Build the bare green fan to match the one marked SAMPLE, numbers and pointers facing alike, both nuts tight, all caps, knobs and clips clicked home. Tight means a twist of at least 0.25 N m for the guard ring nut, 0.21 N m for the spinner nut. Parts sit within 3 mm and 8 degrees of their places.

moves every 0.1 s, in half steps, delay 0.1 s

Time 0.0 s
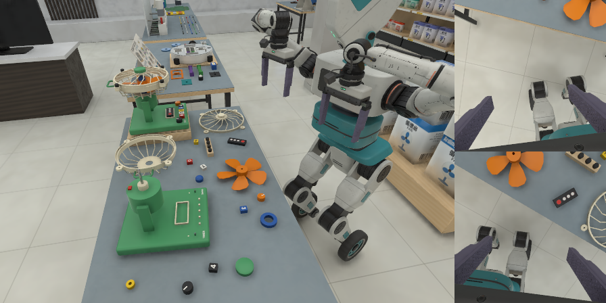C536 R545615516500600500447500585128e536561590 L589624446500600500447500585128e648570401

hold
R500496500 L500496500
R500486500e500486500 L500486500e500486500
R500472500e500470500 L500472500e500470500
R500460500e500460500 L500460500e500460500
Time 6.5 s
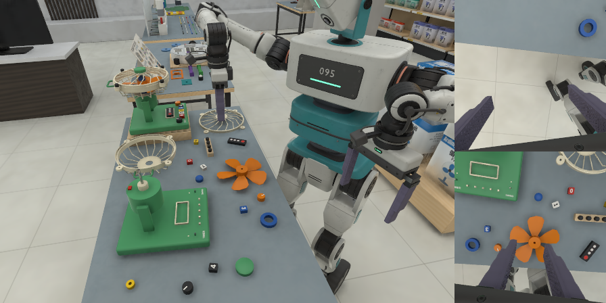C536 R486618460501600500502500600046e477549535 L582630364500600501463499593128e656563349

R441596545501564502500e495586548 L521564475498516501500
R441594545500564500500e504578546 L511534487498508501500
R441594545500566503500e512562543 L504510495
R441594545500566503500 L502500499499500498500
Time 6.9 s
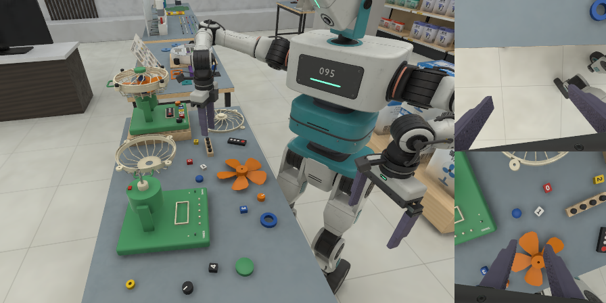C536 R473639470501600500550500587046e478566545 L585639360499600500470500595128e660566350

R440594544501564502500
R440594544500564500500
R441594545498564501500
R443594544500564503500e503526508 Le502500499
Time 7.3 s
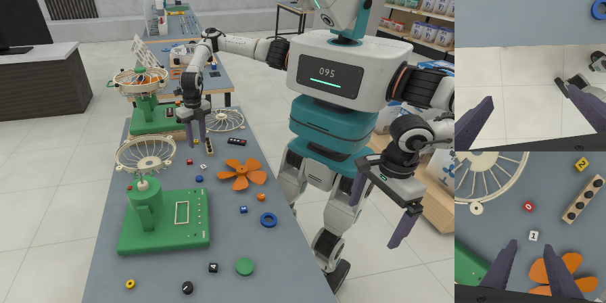C536 R460660480501600500585499552046e480572549 L585639360500600500470500595128e659566350

R445590540501560502500
R456578532501548502500
R470558520498532501500
R484530509498516501500
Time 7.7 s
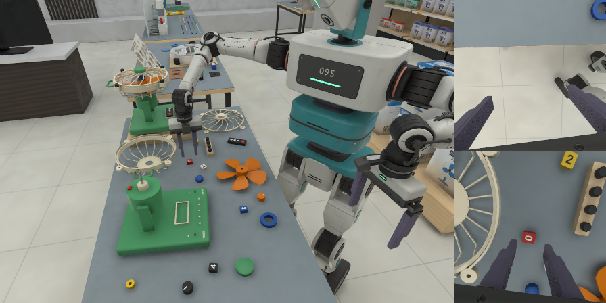C536 R451677487501600500598499518046e479576547 L585639360500600500470500595128e659566350

hold
hold
hold
R500500500
hold
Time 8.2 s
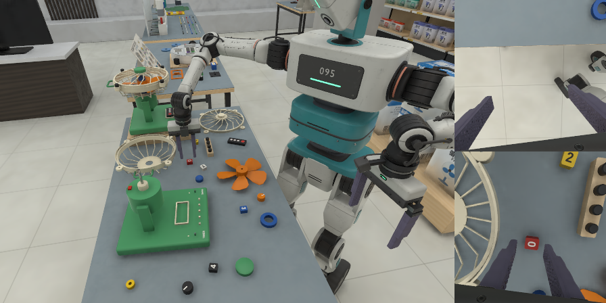C536 R450678488500600500599500516046e479576547 L585639360500600500470500595128e659566350

R503510500
R506526501
R506538501
R503540500
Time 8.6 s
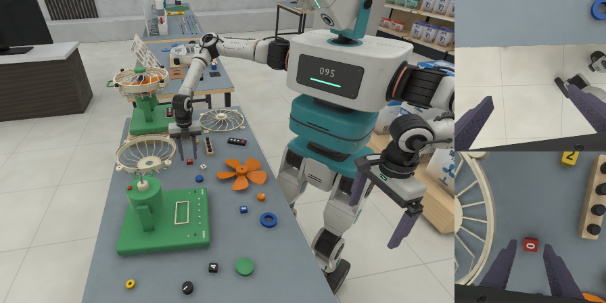C536 R451683488500600500599500516046e478576546 L585639360500600500470500595128e659566350

R500530500
hold
hold
hold
